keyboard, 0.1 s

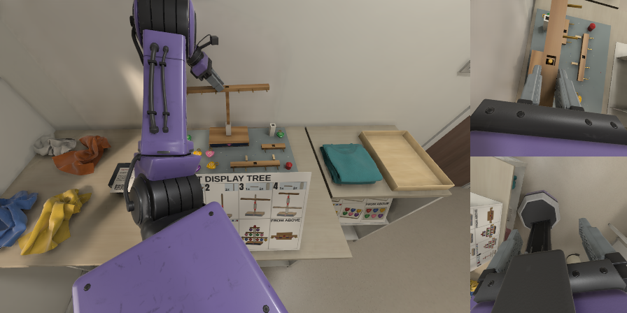R 378 318 -44, 0 100 0, 54 0 -84, 94. L -61 398 676, 59 81 2, 5 -1 -100, 25. Base. Head 57 52. Camera 710, 0 78 62, 100 0 0

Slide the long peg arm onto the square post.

L> f1 x10
